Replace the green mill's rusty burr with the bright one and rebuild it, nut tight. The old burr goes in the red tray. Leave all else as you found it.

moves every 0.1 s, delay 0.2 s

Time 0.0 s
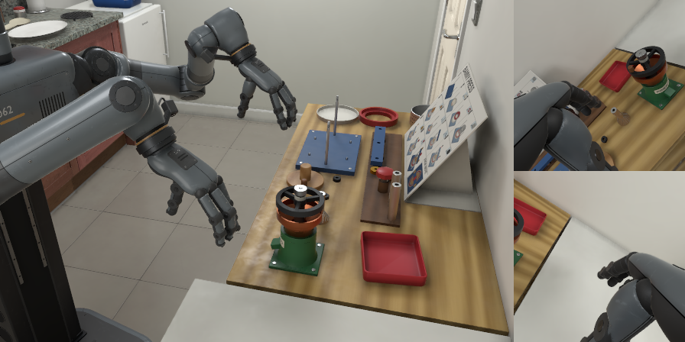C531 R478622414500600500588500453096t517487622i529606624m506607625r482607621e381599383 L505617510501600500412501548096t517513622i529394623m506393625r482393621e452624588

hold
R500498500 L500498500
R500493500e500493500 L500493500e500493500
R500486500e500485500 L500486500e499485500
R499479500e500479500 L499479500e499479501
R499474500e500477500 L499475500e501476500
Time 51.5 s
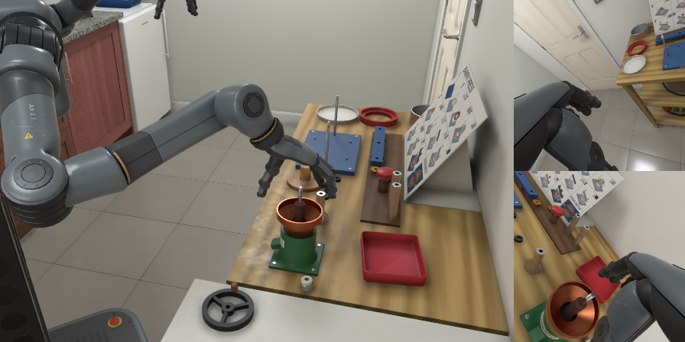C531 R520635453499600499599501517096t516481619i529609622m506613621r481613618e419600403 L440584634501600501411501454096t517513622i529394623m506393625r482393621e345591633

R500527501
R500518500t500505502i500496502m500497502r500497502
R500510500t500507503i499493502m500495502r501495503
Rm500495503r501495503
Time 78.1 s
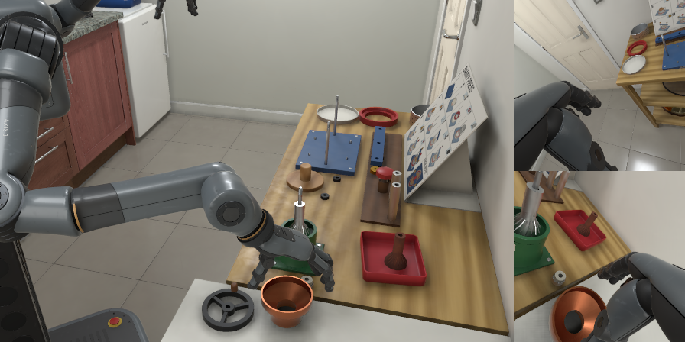C531 R514657412500600500598500517096t517482619i529606623m506611622r482611619e402610406 L440584634501600500411501454096t517513622i529394623m506393625r482393621e345591633

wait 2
R499503500
R498507500
R497514499
R498518499
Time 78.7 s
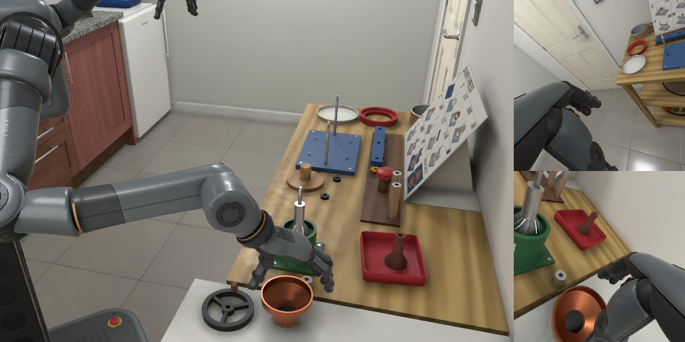C531 R513657412500600500599500517096t517482619i529606623m506611622r482611619e401610406 L440584634501600500411501454096t517513622i529394623m506393625r482393621e345591633

R500516500
R501510500t500491496i500496501m500498501r500497502
R500505500t500493497i499494502m500496503r501495502
Rr501494502
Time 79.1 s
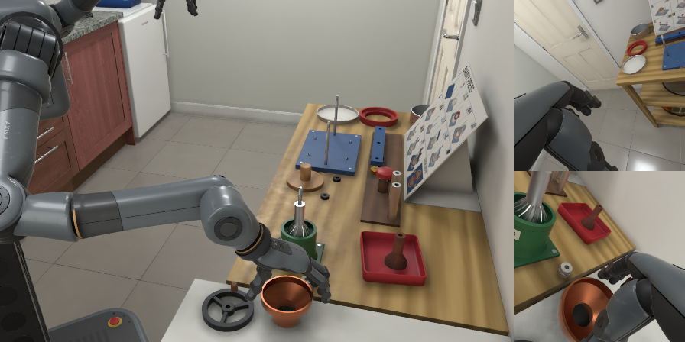C531 R512664412500600500599500517096t517482619i529606623m506611622r482611619e401612407 L440584634501600500411501454096t517513622i529394623m506393625r482393621e345591633

Rt500500499i500504499m500495501r501494501
R500500500t500502500m500494500r500495500
Rt500504501r500496500
Rt500505502m500494500r500496500
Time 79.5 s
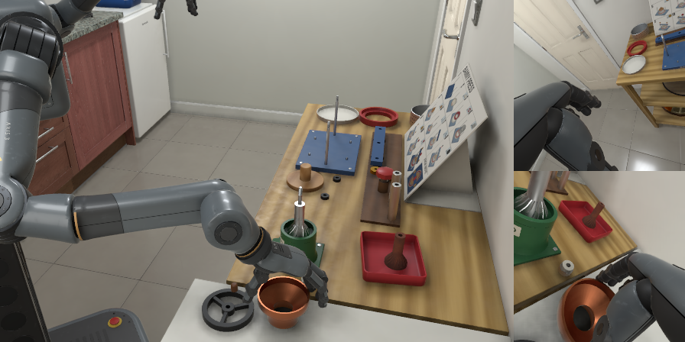C531 R512665412500600500599500517096t517476617i528599626m506607625r482605621e401612408 L440584634501600500411501454096t517513622i529394623m506393625r482393621e345591633

Rt500504502m500494500r500495500
Rt500504503m500495500r500495500
Rt500504502m500494500r500495500
Rt500505503m500495500r500495500
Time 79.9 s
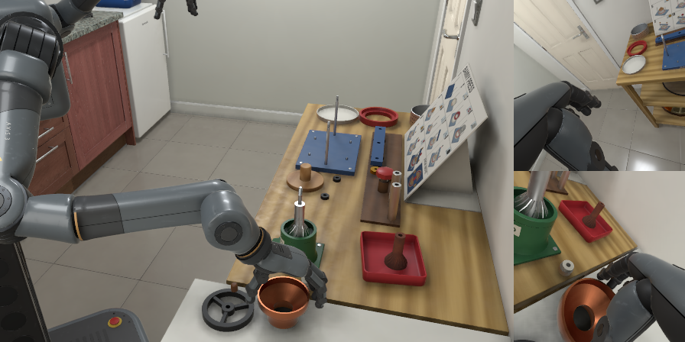C531 R513665412500600500599500517096t517481618i529604624m506599624r483599621e401612408 L440584634501600500411501454096t517513622i529394623m506393625r482393621e345591633

Rt500506502m500495500r500495500
Rm500495500r500495500
Rt500504501i500497501m500498500r500501500
Rt500510502i500494502m500496500
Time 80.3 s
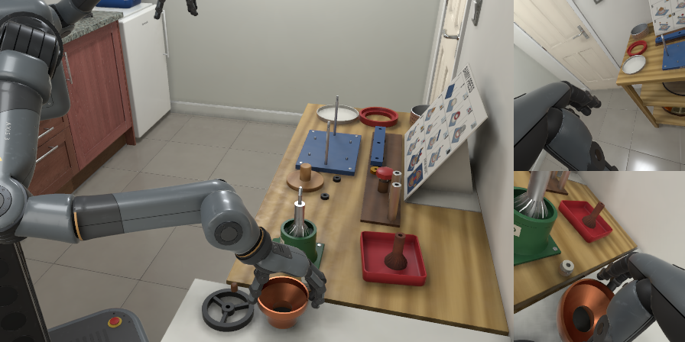C531 R513665412500600500598500517096t517486621i529604624m506594624r483592621e401612408 L440584634501600500411501454096t517513622i529394623m506393625r482393621e345591633

Rt500515503i499491502m500495500
Rm500494500
Rt499517504i499490500m500485499r500496500
Rr501494500
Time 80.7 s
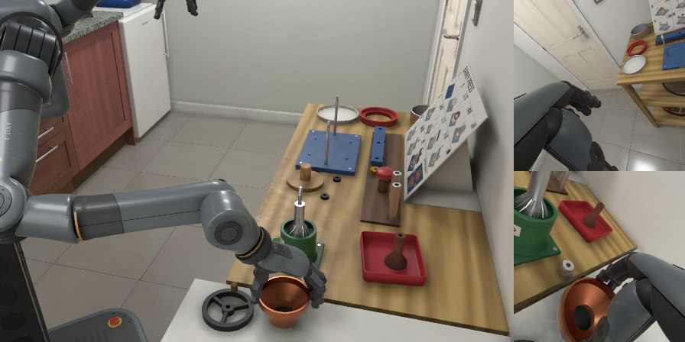C531 R513665412500600500598500517091t517490622i528598626m506595624r483593621e401612408 L440584634501600500411501454096t517513622i529394623m506393625r482393621e345591633

Ri500493500
R500500500t501519505i500495501m500487500
R500495500
R500488500500500499500
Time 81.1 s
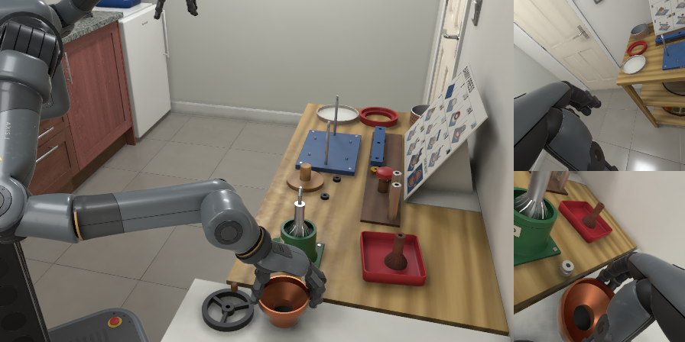C531 R513665412500600500599500517089t516488622i528594625m506593624r484588621e401612408 L440584634501600500411501454096t517513622i529394623m506393625r482393621e345591633

R499475500
R499463500
R499452501
R499446502
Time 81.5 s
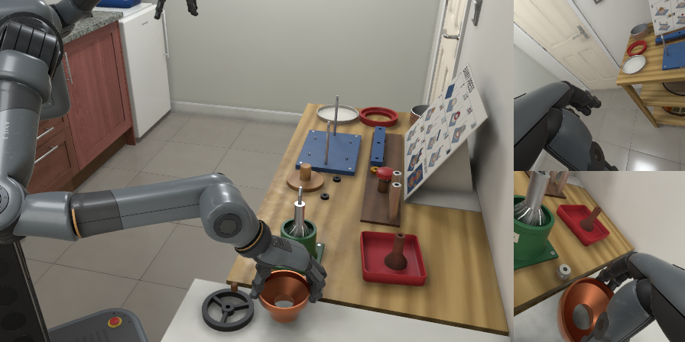C531 R513660412501600500599500517089t517489622i528595626m506594625r484587621e400611406 L440584634501600500411501454096t517513622i529394623m506393625r482393621e345591633

R499445503
R500446506
R502449516t500517504
R505454527e518484493
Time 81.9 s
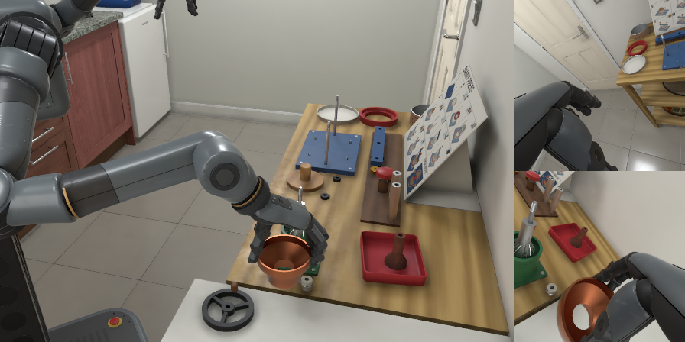C531 R512638412501600500599499517089t517489623i528595626m506594625r484587621e401605402 L440584634501600500411501454096t517513622i529394623m506393625r482393621e345591633

R507465538500500501500
R509477547
R510489551
R511496552
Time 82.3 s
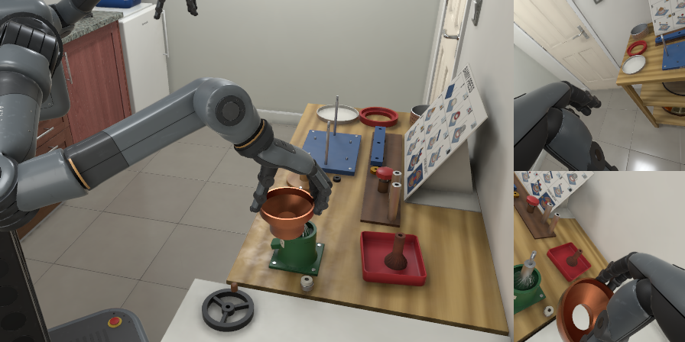C531 R515619423501600500599499517089t517489622i528595626m506594625r484587621e408599400 L440584634501600501411501454096t517513622i529394623m506393625r482393621e345591633

R510500550
R509501545
R506502533t500513502i500496500m500495499
R504502520t500508501i500496500m500498500r500498500
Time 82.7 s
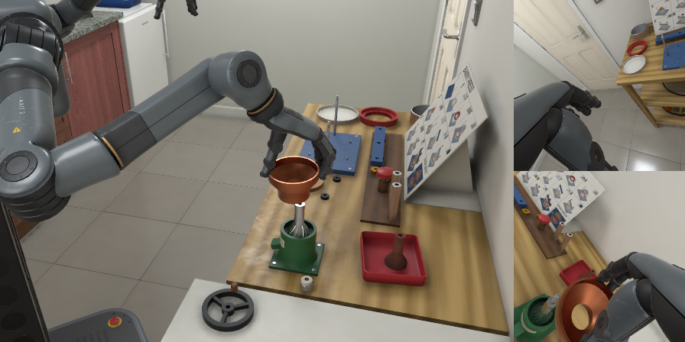C531 R520616445500600500599500517077t517496624i528592626m506587625r484587621e420595401 L440584634501600501411501454096t517513622i529394623m506393625r482393621e345591633

R501501509t500492497i500504498m500496500r500495500
Ri500503498
Ri500501499m500496501r500495500
R500500500t500499499i500496500m500496501r500495500
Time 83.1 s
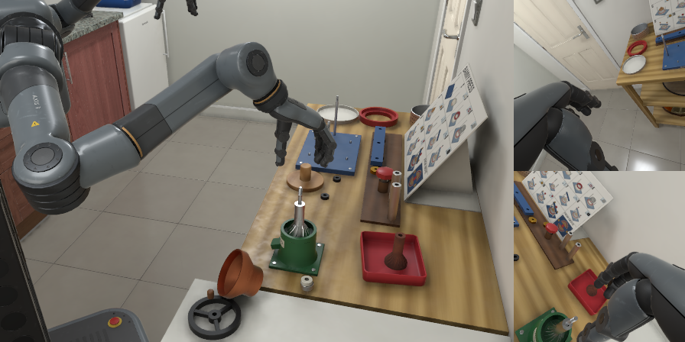C531 R522616455500600500599500517060t517507626i527588626m506580624r484585621e426594403 L440584635501600500411501454096t517513622i529394623m506393625r482393621e345591633

Rt500504500i499495500m500495500r500495500
Rt500505500i500495500m500494500r500495500
Rt500505500i500495500m500494500r500495500
Rt500505500i500495500m500495500r500495500
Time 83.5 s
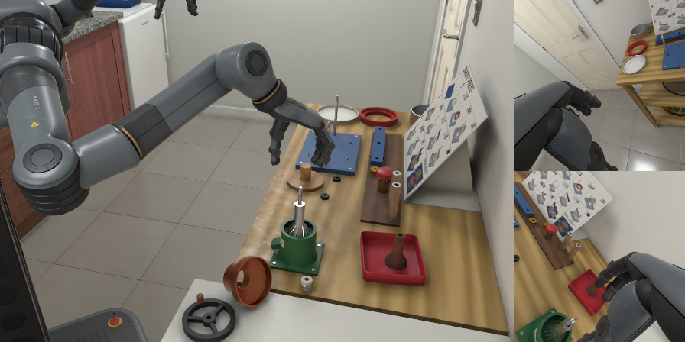C531 R522616455501600500599499517064t517501624i527587625m506574625r485579621e426594403 L440584634501600500411501454096t517513622i529394623m506393625r482393621e345591633

Rt500505500i500495500m500494500r500495500
Rt500505500i500495500m500494500r500495500
Rt500505500i500495500m500494500r500495500
Rt500506500i500495500m500494500r500495500
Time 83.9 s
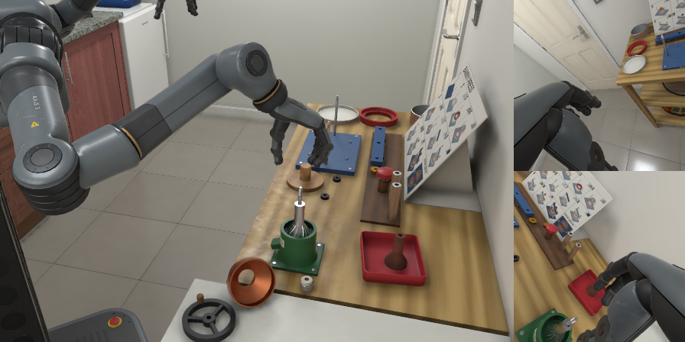C531 R522616455501600500599499517051t517507624i527581625m506567625r485573621e426594403 L440584634501600500411501454096t517513622i529394623m506393625r482393621e345591633

Rt500506500i500495500m500494500r500495500
Rt500506500i500495500m500494500r500495500
Rt500506500i500495500m500494500r500495500
Rt500507500i500495500m500494500r500495500
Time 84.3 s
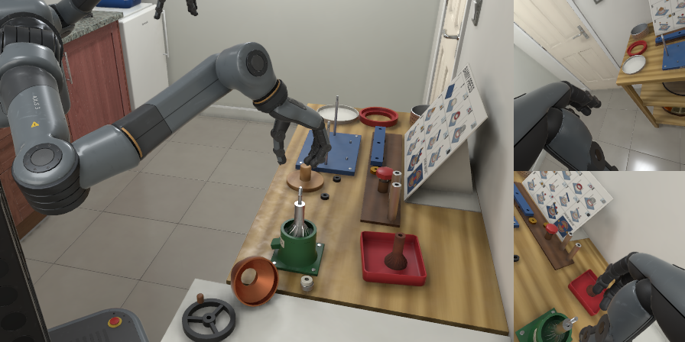C531 R522616455501600500599499517037t517513624i526575625m506559625r486566621e426594403 L440584634501600500411501454096t517513622i529394623m506393625r482393621e345591633

Rt500507500i499495500r500495500
Rt500507500i499495500r500495500
Rt500507500i499495500r500494500
Rt500507500i499494500r500494500
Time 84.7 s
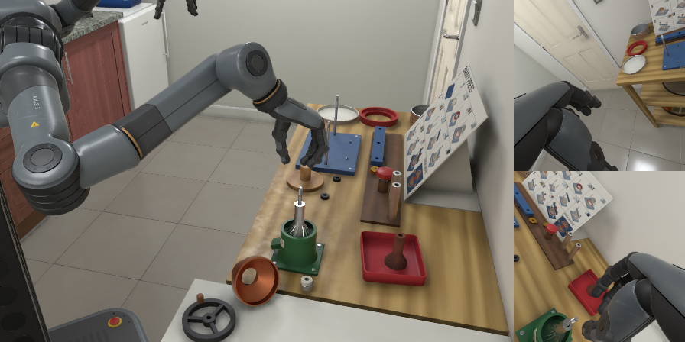C531 R522616455501600500599499517023t517521624i525569625m506552625r486560621e426594403 L440584634501600500411501454096t517513622i529394623m506393625r482393621e345591633

Rt500506500i499494500r500495500
Rt500506500i499494500
Rt500506500i499494500
Rt500506500i499494500
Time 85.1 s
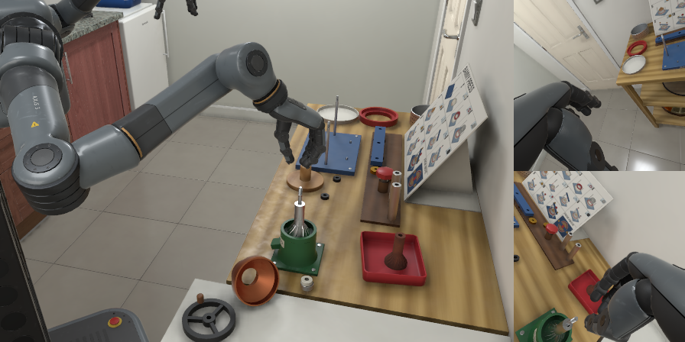C531 R522616455501600500599499517011t517529624i525562625m506552625r487553621e426594403 L440584634501600500411501454096t517513622i529394623m506393625r482393621e345591633

R499500497501500500500t500497500i501505500m500512500r499509499
R497502491503499501500t500490500i501513500m500515500r499514500
R493505482507497503500t500484500i502518500m500518500r498518500
R490508473512496504500t500482500i502518500m500517500r498517500
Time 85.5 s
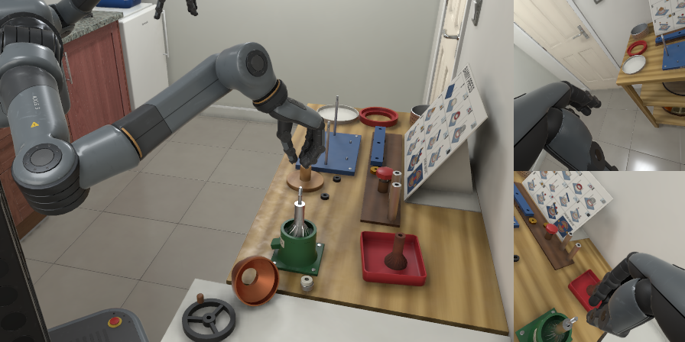C531 R522616455501600501599499517004t517535624i524556625m506554625r487554621e425594403 L440584634501600500411501454096t517513622i529394623m506393625r482393621e345591633

R488510466515495505500t500482500i502518500m500519500r498519500
R487511463516495506500t500482500i502517500m500520500r499516501
R487512463516495506500t500482499i502517499m500519499r498519500
R488513464515495506500t500482499i502517499m500518499r498517499
